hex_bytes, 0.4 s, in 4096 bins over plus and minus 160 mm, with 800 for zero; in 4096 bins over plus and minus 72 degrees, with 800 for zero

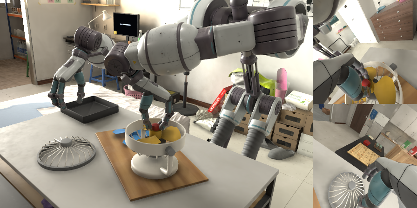R -315 384 1012, 0 100 -1, -64 0 -77, 57, tips 21 19 153, 34 96 155, 9 96 154. L 10 409 887, 0 100 0, -97 0 -26, 22, tips 21 -33 154, 34 -75 155, 9 -76 155. Camera 586, 1 36 93, 100 -3 0

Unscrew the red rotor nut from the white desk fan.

7FD8008008008008008658008008008008008008008008007FA80A8327FD801276FFF84161A7397DD8D57A17E88E379B
